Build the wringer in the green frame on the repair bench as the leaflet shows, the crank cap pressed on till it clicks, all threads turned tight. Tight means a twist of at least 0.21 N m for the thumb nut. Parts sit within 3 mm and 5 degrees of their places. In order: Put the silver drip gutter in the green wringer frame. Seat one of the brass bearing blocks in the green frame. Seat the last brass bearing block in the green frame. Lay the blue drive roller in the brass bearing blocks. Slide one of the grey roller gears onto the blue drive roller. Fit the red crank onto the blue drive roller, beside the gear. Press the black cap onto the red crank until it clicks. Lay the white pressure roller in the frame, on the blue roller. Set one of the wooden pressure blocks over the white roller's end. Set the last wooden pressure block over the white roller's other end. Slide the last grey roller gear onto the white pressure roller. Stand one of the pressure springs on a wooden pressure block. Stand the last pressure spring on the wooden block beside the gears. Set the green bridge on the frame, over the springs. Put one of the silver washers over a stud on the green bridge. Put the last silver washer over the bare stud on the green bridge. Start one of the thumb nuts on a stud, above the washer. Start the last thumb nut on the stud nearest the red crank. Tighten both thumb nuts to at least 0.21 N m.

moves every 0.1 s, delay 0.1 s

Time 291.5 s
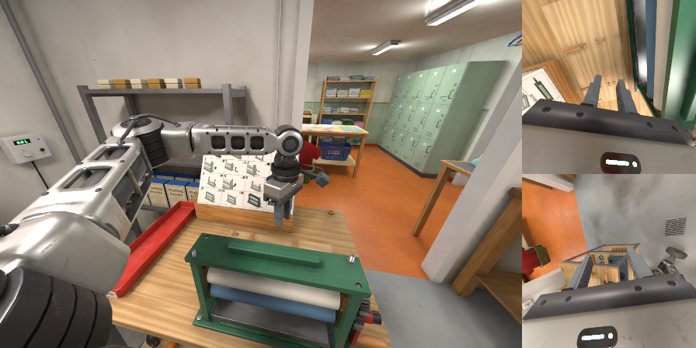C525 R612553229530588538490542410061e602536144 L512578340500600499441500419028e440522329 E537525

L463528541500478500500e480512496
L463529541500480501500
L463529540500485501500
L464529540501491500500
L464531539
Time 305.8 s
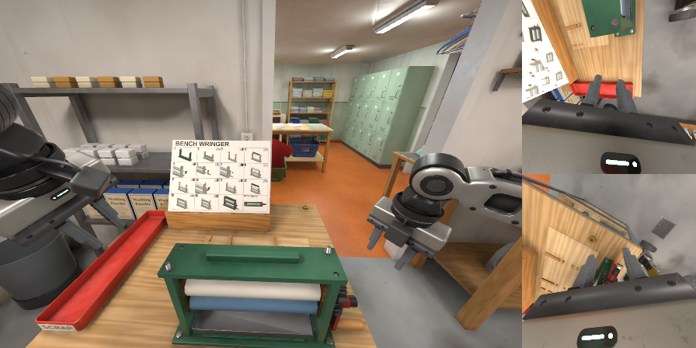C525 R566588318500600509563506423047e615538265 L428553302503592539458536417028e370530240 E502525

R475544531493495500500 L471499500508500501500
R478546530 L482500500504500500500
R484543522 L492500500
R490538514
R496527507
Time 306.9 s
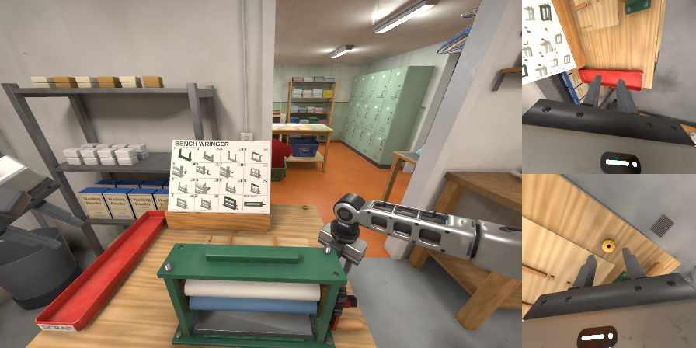C525 R554618333500600500568500426047e600550279 L417553302502588548458544421028e368537231 E502525

hold
hold
L500500501
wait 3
R500512501
R499524501
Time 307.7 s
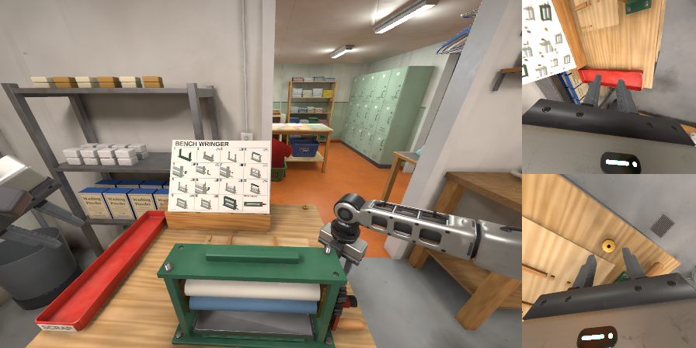C525 R554619333500600500568500426047e600550279 L417553302502588548458544421028e368537232 E502525

R499528500500500501500
R500524500
R500519499500500500500e496506501
R499513500e496502502
R499506500
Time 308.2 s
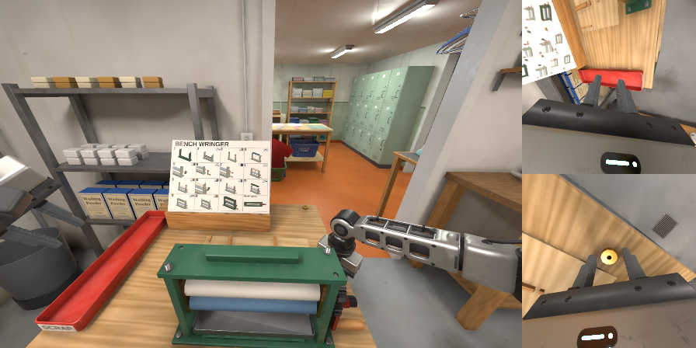C525 R554631333500600500568500426047e598555279 L417553302502588548458544421028e368537232 E502525

hold
hold
R501500500500500500460
R501500500500500500460
R500500500500500500460
hold
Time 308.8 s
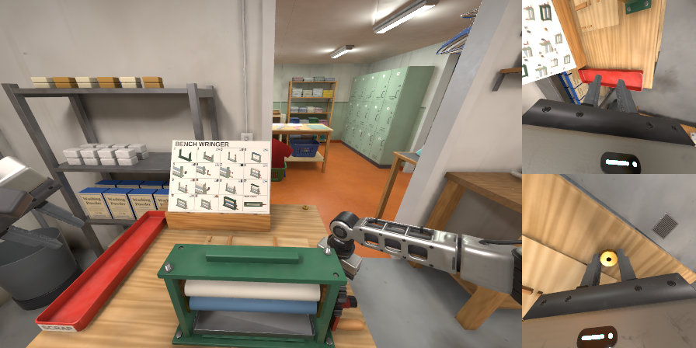C525 R554632333500600500568500426029e597555279 L417553302502588548458544421028e368537232 E502525

hold
hold
R500488500
R500475500
R500460501
R500451500
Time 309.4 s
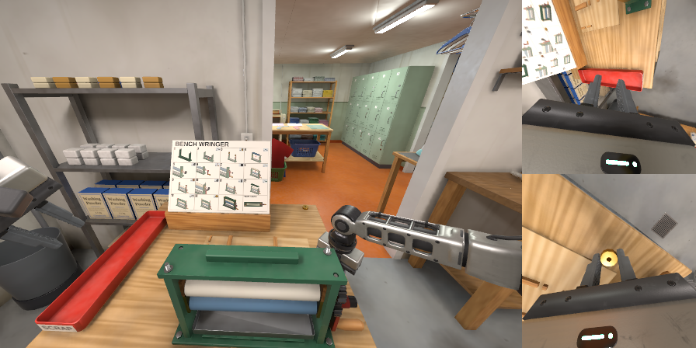C525 R554622333500600500568500426029e599551279 L417553302502588548458544421028e368537232 E502525

R500452500
R500460500
R500472500
R501482500
R500492500
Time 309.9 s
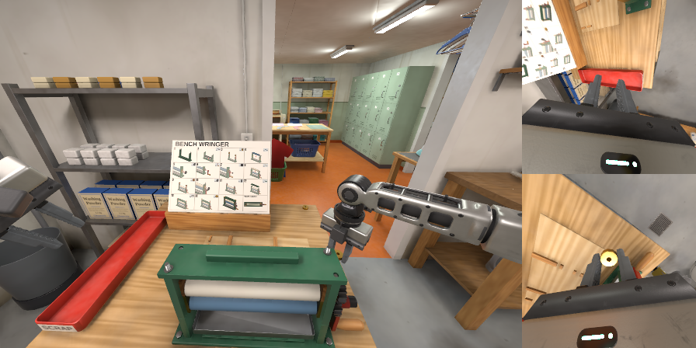C525 R554604333500600500568500426029e601544279 L417553302502588548458544421028e368537232 E502525

hold
R500500500
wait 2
B500500505
B500500514
L500500500 B500500524
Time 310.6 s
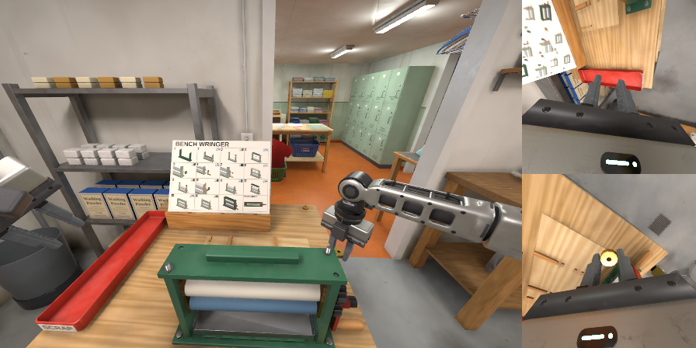C525 R554603333500600500568500426029e601544279 L417553302502588548458544421028e368537231 E502525

R499500500 B500500534
L499500499 B500500544
R499500500 B500500552
B500500559
R499500500 L500500500501499500500 B500500566
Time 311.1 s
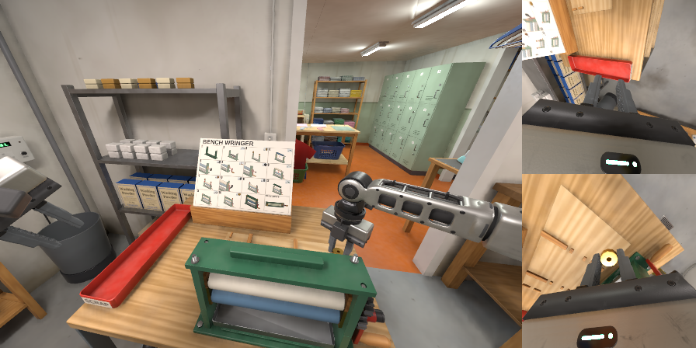C525 R554603333500600500568500426029e599544281 L417553302502588548458544421028e368537228 E502525

B500500572
L499500499500500500500 B500500576
B500500579
B500500580
B500500581
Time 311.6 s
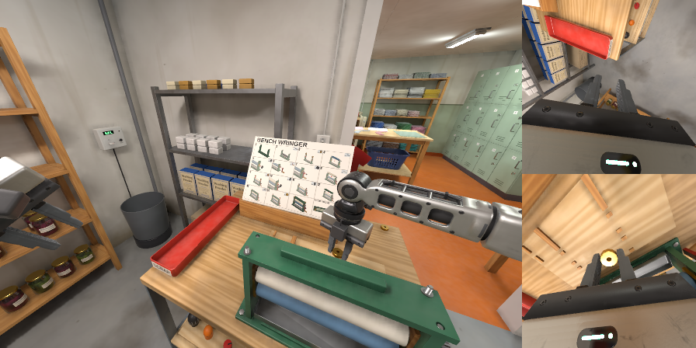C525 R553603333500600500568500426029e599544282 L416553302502588548458545421028e368537227 E502525

R500499501 B500500580
Re500497500 B500500578
B500500574
B500500570
B500500564
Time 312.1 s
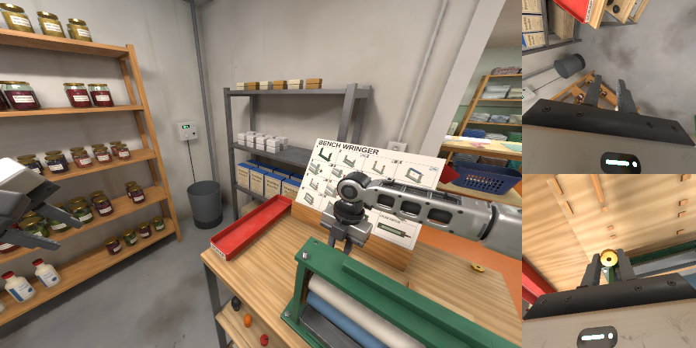C525 R553603333500600500568500426029e599544282 L417553302502587548458545421028e368537227 E502525

R500500499 L501500501 B500500557
B500500548
B500500540
R501500500 B500500531
B500500521
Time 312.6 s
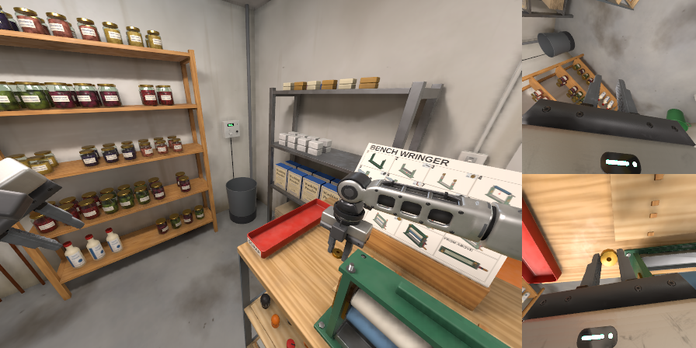C525 R553603333500600500568500426029e600544280 L417553302502588548458545421028e368537230 E502525

R501500500 B500500510
L501500501
R501500500
hold
hold
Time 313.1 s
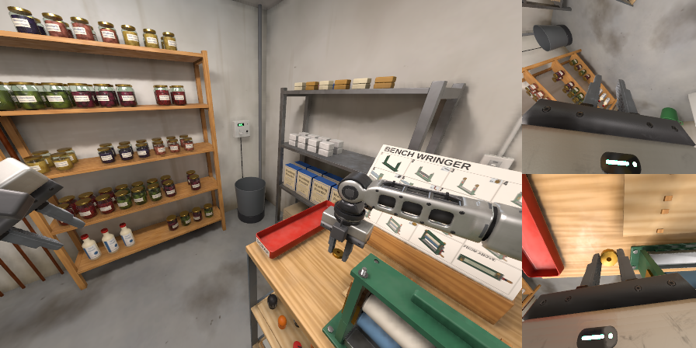C525 R554603333500600500568500426029e601544279 L417553302502588548458545421028e368537231 E502525

hold
E491500
E468500
E436500
E403500
E376500
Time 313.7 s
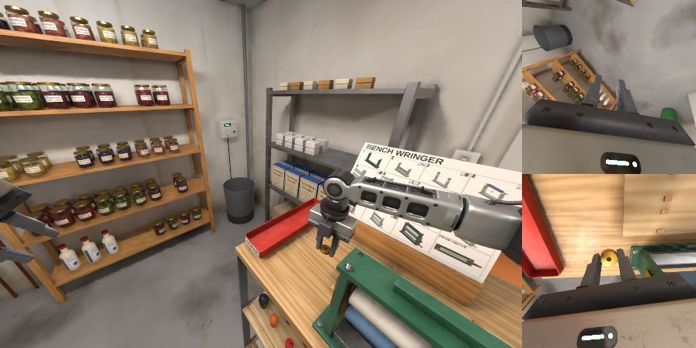C525 R541603338500600500575500434029e594544290 L409553293497588548467545417028e368537217 E496525

E361500
E360500
E372500
E396500
E430500
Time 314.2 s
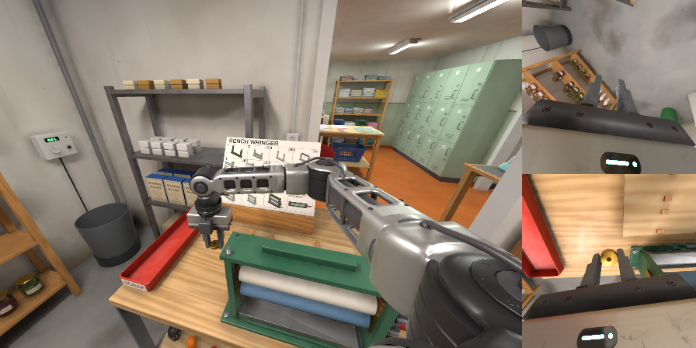C525 R456603339500600500600500498029e528544335 L384553219467588535528545415028e401537135 E456525

hold
hold
hold
hold
hold
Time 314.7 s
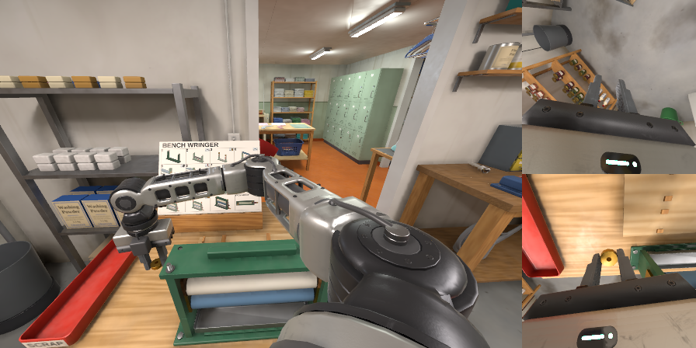C525 R429603325500600500598500522029e500544339 L388553191459588526548545424028e425537114 E442525

hold
R500497500
R500484500500497500500
R500468500500494500500
R503452497500490500500
R508444493500487500500
R517445484500484500500
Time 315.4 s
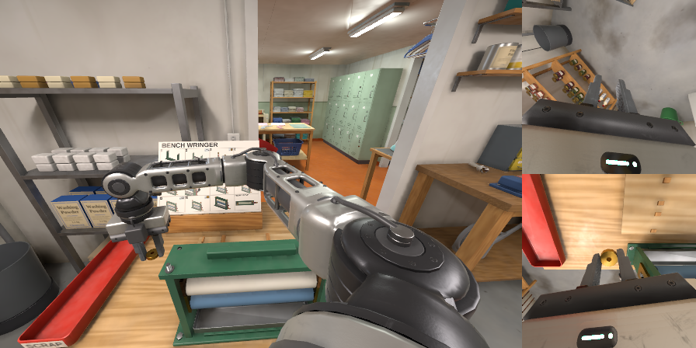C525 R430591325500600500595500530029e500539340 L388553191459588526548545424028e425537114 E442525

R526451476500483499500e512479503
R533458469500482499500e514481503
R537464465499482499500e516483503
R540469463499483499500e517481502
R540476463500485499500e516480501
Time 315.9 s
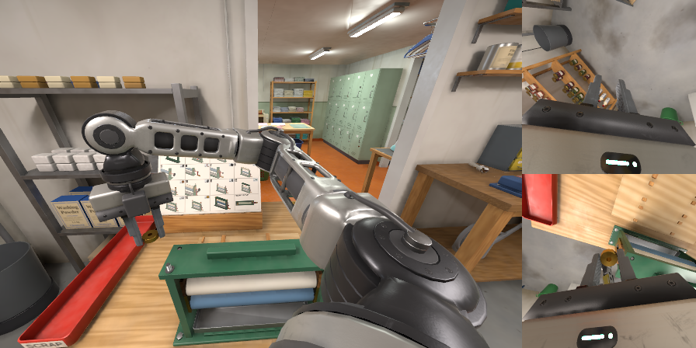C525 R444566312500600500581500559029e507528341 L388553191459588526548545424028e425537114 E442525

R532494470500488499500e512490501
R521512480499491499500e508502502
R511519490499494499500
R504516497
R500509499
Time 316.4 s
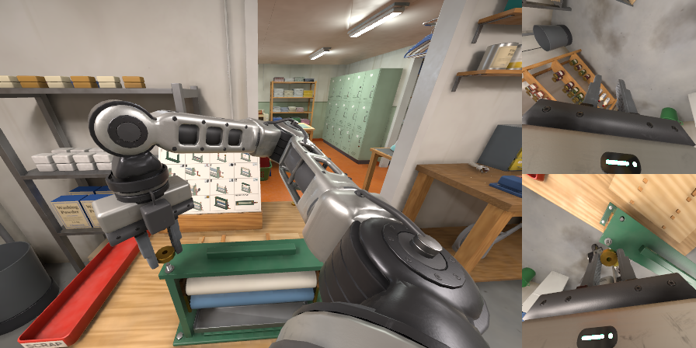C525 R458564298500600500567500574029e513525342 L388553191459588526548545424028e425537114 E442525

hold
hold
R500500500
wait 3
R496501505
R492502509499500500500
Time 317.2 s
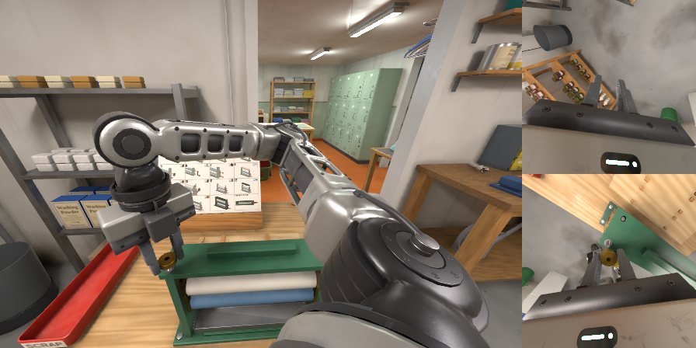C525 R458567298500600500567500574029e513526342 L388553191459588526548545424028e425537114 E442525

R493506507
R497509502
R500511500
R501510499
R500506500500500501500
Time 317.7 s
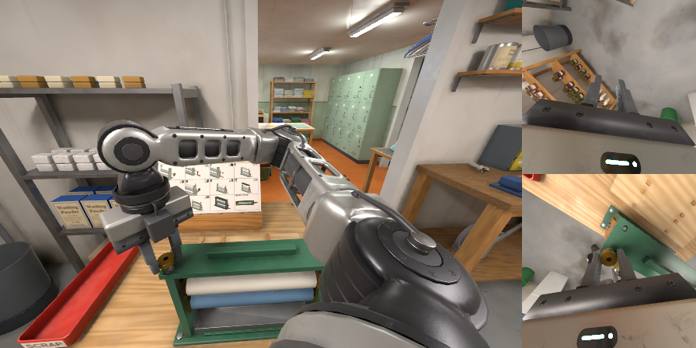C525 R456571301500600499567500574029e513529343 L388553191459588526548545424028e425537114 E442525

hold
hold
R500501500500500500511
hold
hold
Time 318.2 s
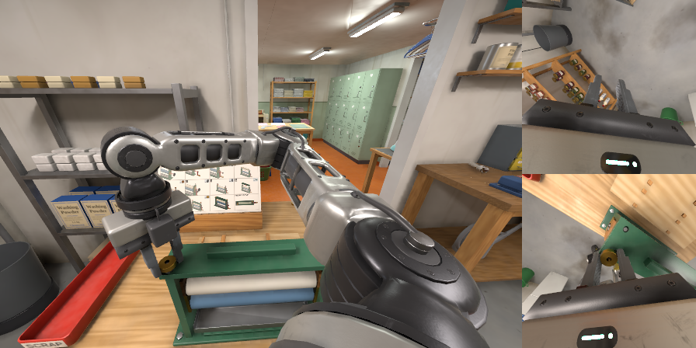C525 R456572301500600500567500574040e513529343 L388553191459588526548545424028e425537114 E442525

hold
R500494500
R500484500
R503475505501501500500
R509470515502504499500
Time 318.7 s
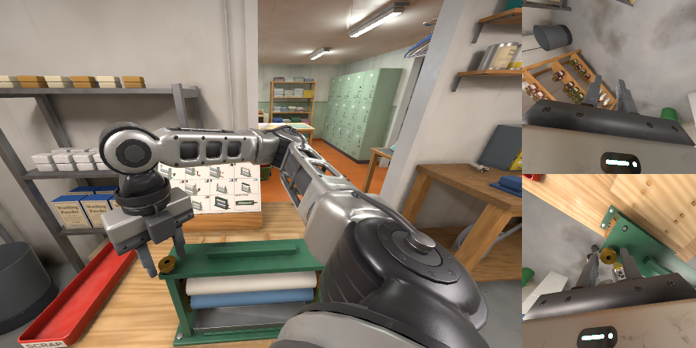C525 R456569301500600500567500574040e513528343 L388553191459588526548545424028e425537114 E442525

R518479528504507499500e524492502
R527498541506509499500e539502504
R533514548507510498500e545511503
R534521550507511498500e548516501
R533522549508512498500e545513497
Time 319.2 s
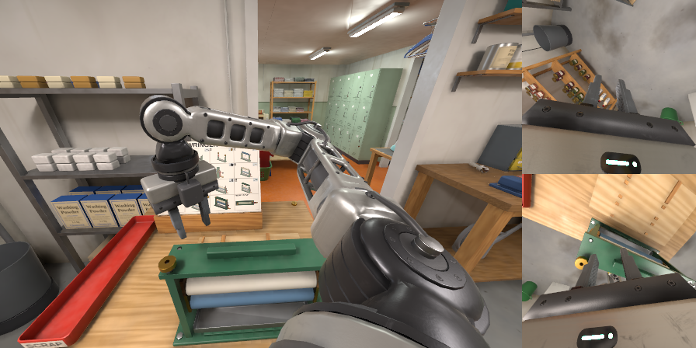C525 R469564320503600509577492563040e533529343 L388553191459588526548545424028e425537114 E442525

R533522549509512498500
R533523549510513499507
R533524549511514500500
R533524549511514500500
R532523549511513501500
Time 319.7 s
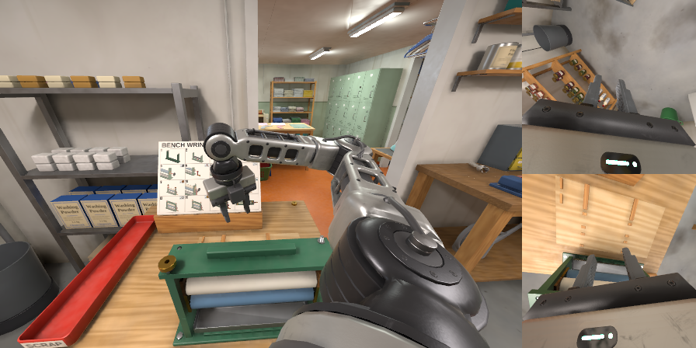C525 R485575343508597522589483543047e551534340 L388553191459588526548545424028e425537114 E442525

R532523549511514501500
R532524549512514502500
R532524549512514502500
R532524549512513503500
R532524550512513503500
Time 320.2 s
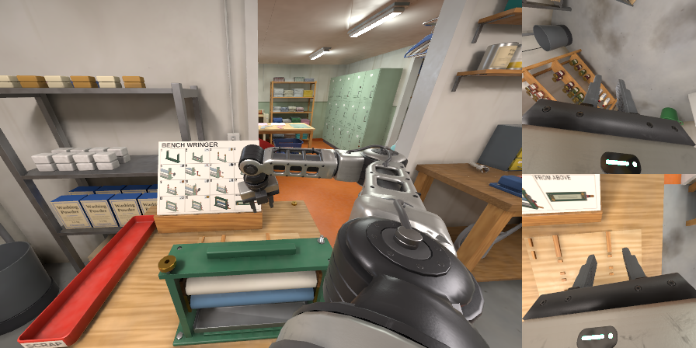C525 R505589372515591540597479512047e567537332 L388553191459588526548545424028e425537114 E442525

R532524550512512504500
R531524549512512504500
R531524548512511504500
R530524549512510505500
R530525549511510505500
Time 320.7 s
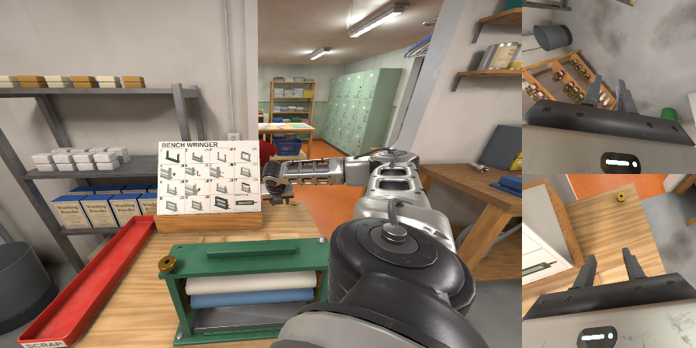C525 R522602398520582554598485486047e569537330 L388553191459588526548545424028e425537114 E442525

R529526548510509505500
R528526548510508505500
R525525544509507504500
R519524537507505503500
R511520527505503503500e478507512
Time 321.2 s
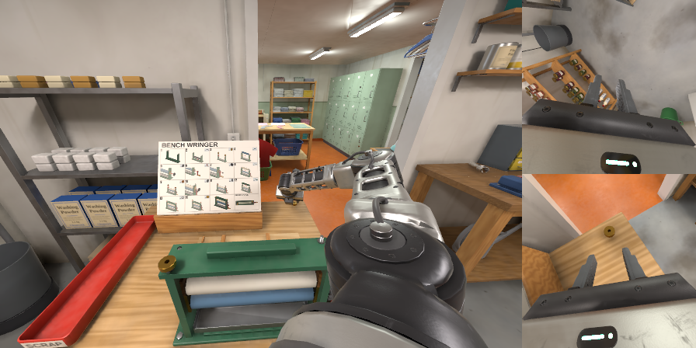C525 R537615420523574563595495470047e562540335 L388553191459588526548545424028e425537114 E442525

R505514517504502502500
R500507510
hold
R499501501500500501500
hold
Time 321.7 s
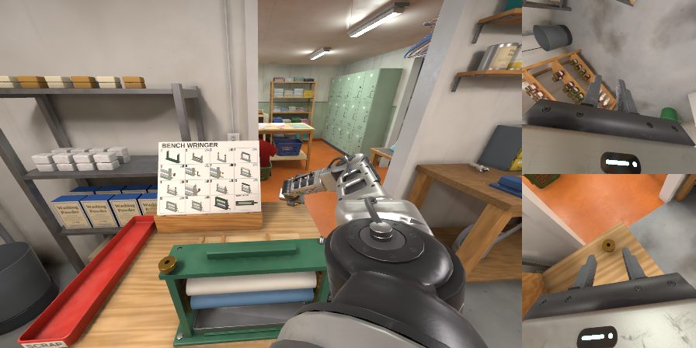C525 R541622429524571567594499467047e555543338 L388554191459588526548545424028e425537114 E442525

hold
hold
R501509508
R503517516
R504520519
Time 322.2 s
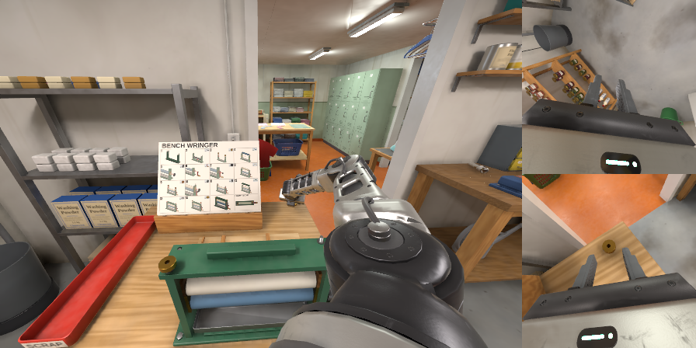C525 R541624431523571566594500467047e553544339 L388554191459588526548545424028e425537114 E442525

R506517517
R505512512
R502508508
R501504504
hold
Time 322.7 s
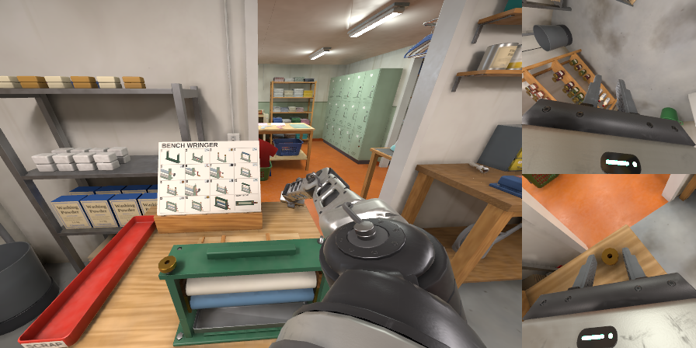C525 R543631438523571566594500467047e541553341 L388554191459588526548545424028e425537114 E442525

hold
R500500500500500499460
R500500500500500499460
R499500500500500500471
hold
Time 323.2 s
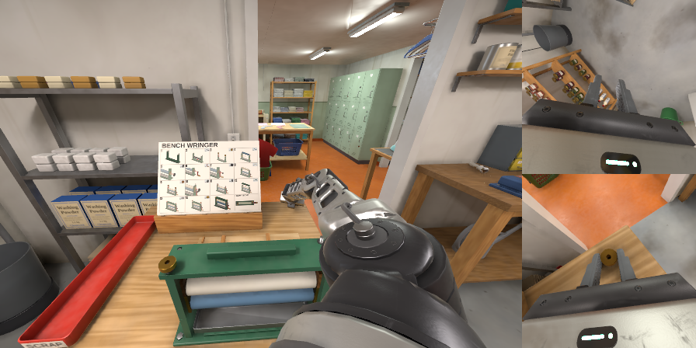C525 R543631438524571566594500467029e540554341 L388554191459588526548545424028e425537114 E442525

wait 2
R500490500
R499478499
R497465493
R492460484
R484465471
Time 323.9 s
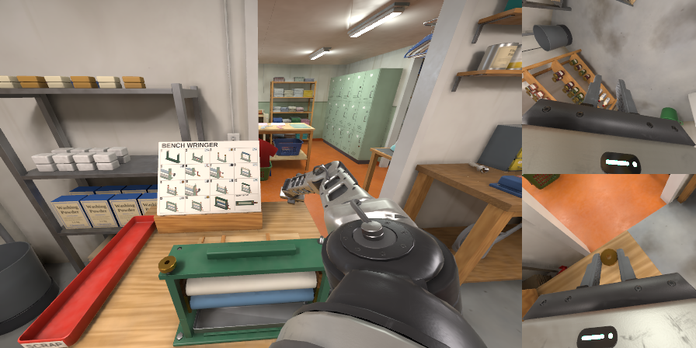C525 R543623437524571566594499467029e547547341 L388554191459588526548545424028e425537114 E442525

R477473460
R473479454
R473482452
R473484452
R474485454
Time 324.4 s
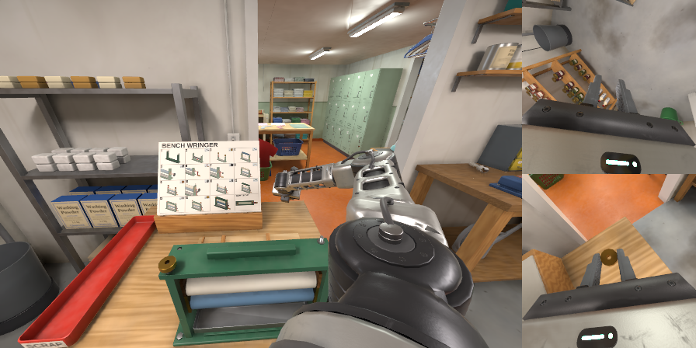C525 R530607414523571567594500467029e566539333 L388554191459588526548545424028e425537114 E442525

R478488461e507501495
R483491468e503502497
R488494478e501501499
R492496486e499500500
Re499500500
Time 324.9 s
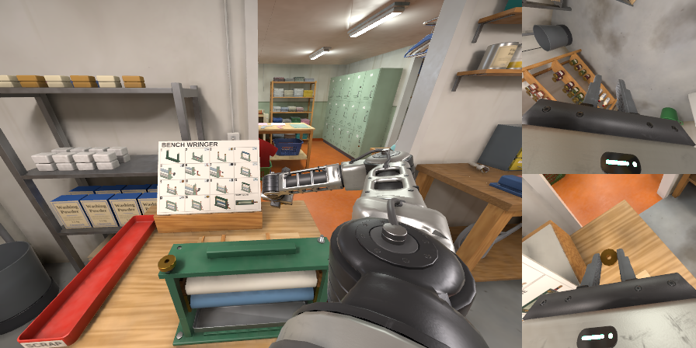C525 R520601397524571567594500467029e569538331 L388553191459588526548545424028e425537114 E442525

R498501498
hold
R500500500
B500500499
B500500494
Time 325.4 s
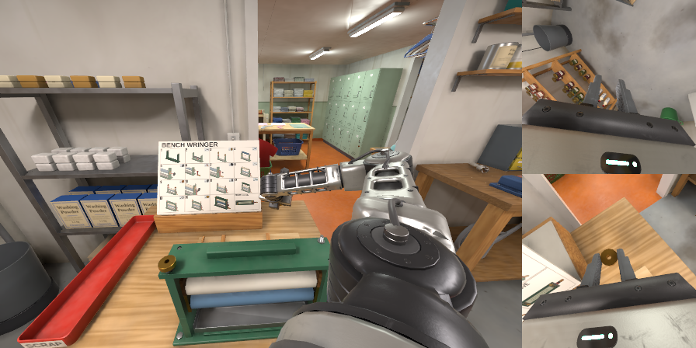C525 R519601396524571566594500467029e568538331 L388553191459588526548545424028e425537114 E442525

B500500483
B500500470
R501500500 L500500501 B500500458
R502500500 B500500448
L500500501 B500500440
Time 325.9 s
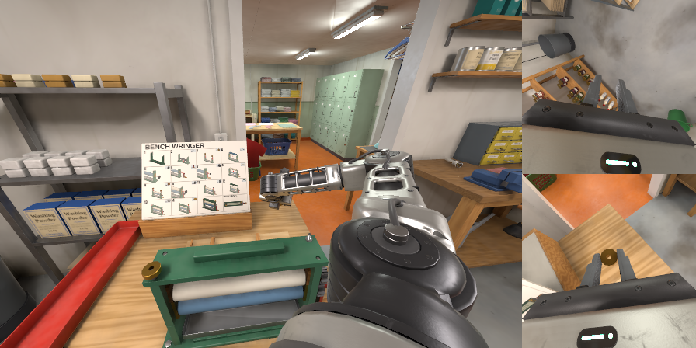C525 R520601396524571566594500467029e571538330 L388553191459588526548545424028e423537116 E442525

B500500433
B500500427
R501500500 B500500423
B500500422
B500500423
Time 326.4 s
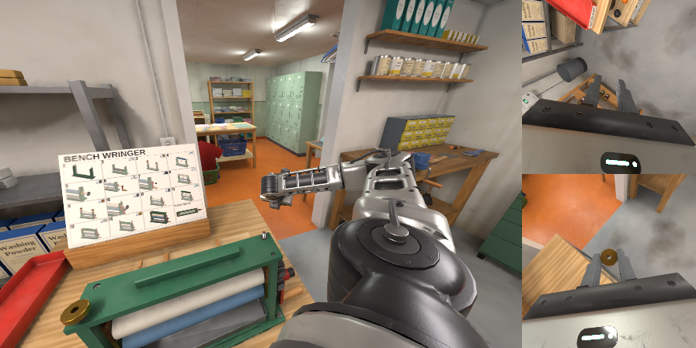C525 R520601396524571566594500467029e569538331 L388553192459588526548545424028e425537114 E442525

L500500500 B500500425
B500500430
B500500437
B500500446
R499500499 B500500455
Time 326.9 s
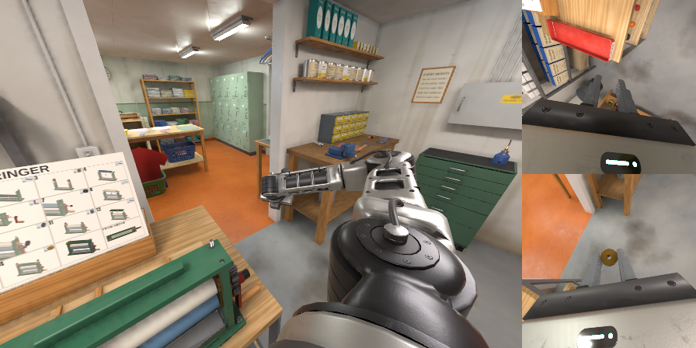C525 R520601396523571566594500467029e571538330 L388553192459588526548545424028e423536116 E442525

B500500466
R499500500 L500500499 B500500478
hold
R498499500 L500500499
L500500499
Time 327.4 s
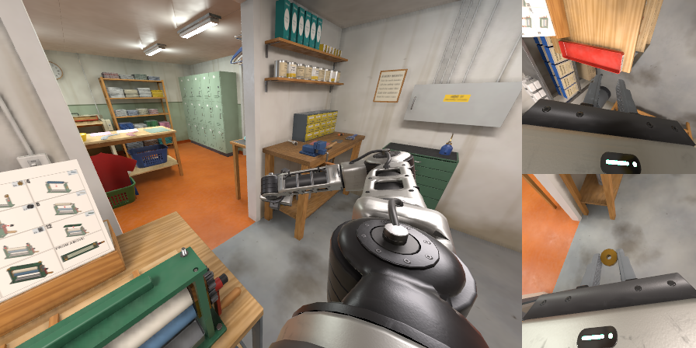C525 R520601396523571566594500467029e568538331 L388553191459588526548545424028e425537114 E442525

hold
hold
E502500
E516500
E544500
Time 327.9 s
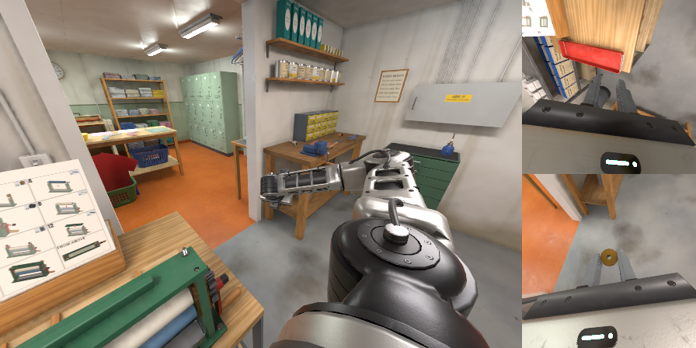C525 R520601396524571566594500466029e569538331 L388553192459588526547545424028e425537114 E443525

E578500
E607500
E622500
E621500
E602500
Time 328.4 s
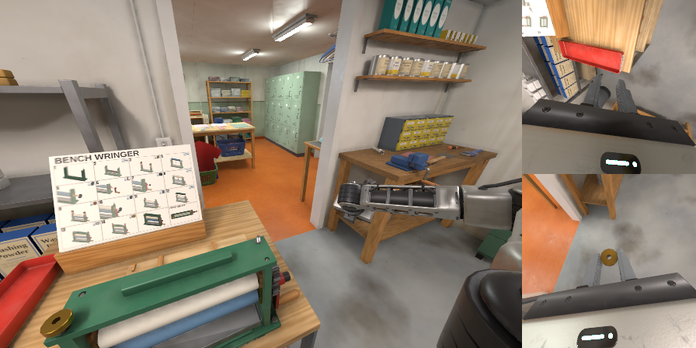C525 R606601360554571545564500423029e615538279 L388553252478588543502545411028e380537167 E473525

E568500
hold
hold
hold
hold
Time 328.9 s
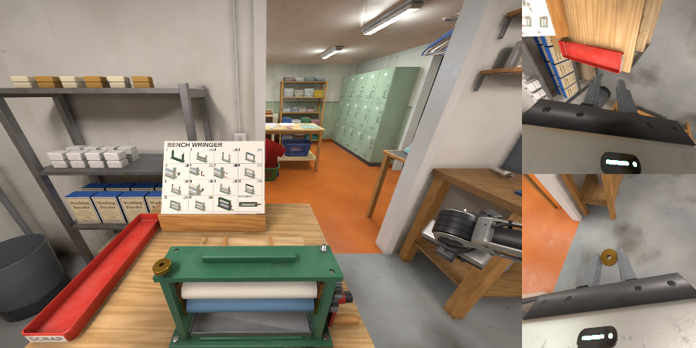C525 R635601331563571531544500410029e625538250 L398553277489588547481545413028e370537196 E487525

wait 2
R485493498502507506500
R469486495505515513500
R455479493507524519500
R449477492507531524500
R448477492506536525500
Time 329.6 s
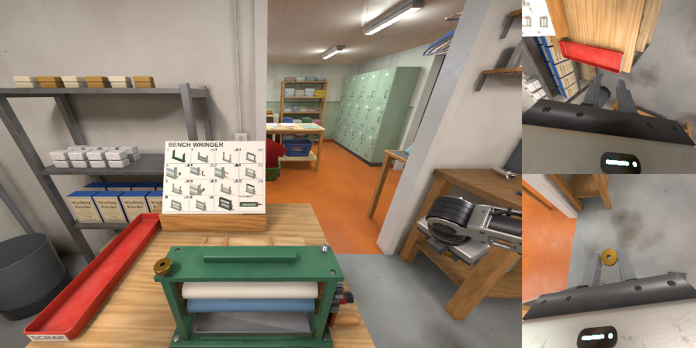C525 R624596329556579524524512404029e625538253 L398553277489588547481545413028e371537196 E487525

R450478492504538523500
R452478492502540521500
R454479492500541520500
R455480492497541518500
R455479492495542516500
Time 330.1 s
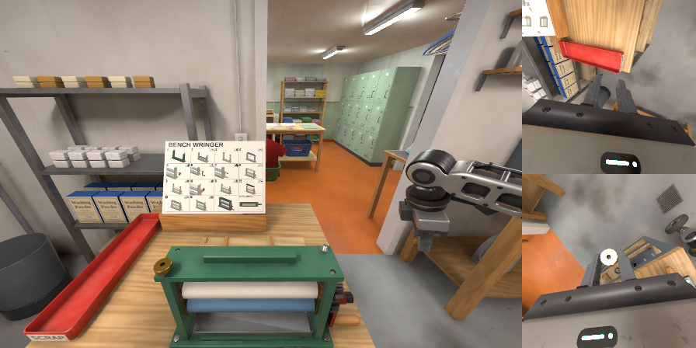C525 R596583325525597498444512418029e620536266 L398553277489588547481545413028e371537196 E487525

R456479492492543514500e489493520
R456479492489543512500e489492519
R456478492487542510500e489492518
R455478492485541508500
R453477493482540507500
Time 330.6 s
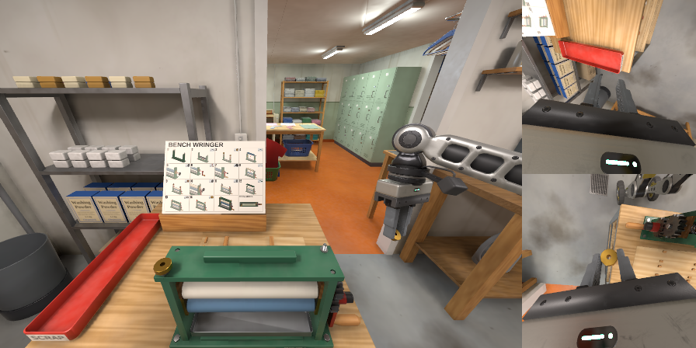C525 R574573321494597476404488475029e616533275 L398553277489588547481545413028e370537196 E487525

R452477493479539505500
R449476492477538503500
R448478492475536502500
R453489493477531501500
R463502495480524500500
